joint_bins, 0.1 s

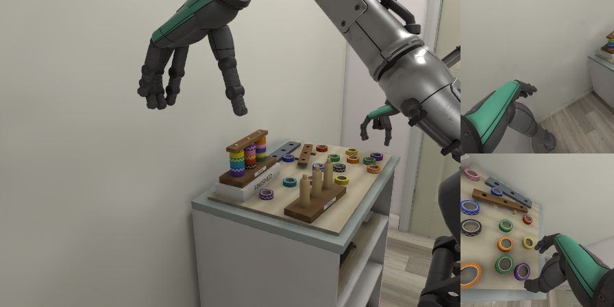R joints 13 115 -47 117 42 -22 79, 388 -500 83, 1 -1 -100, 94 -33 1, 68, tips 15 5 125, 24 88 125, 7 88 126, -10 40 66, -21 39 59. L joints 11 87 36 108 89 -95 16, 405 437 422, 0 0 -100, -100 0 0, 96, tips 15 12 123, 21 -106 124, 4 -106 125, -13 -107 122, -28 -104 102. Torso joints 277. Base. Camera 105 811 532, 53 -77 -36, -83 -55 -5

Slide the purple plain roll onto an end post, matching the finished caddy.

124 127 128 125 126 137 122 181 128 128 128 128 128 128 128 128 128 128 128 128 128 128 128 128 128 128 128 128 128 128 255 128 128 128 128 128 128 128 128 128 128 128 128 128 128 128 128 128 128 128
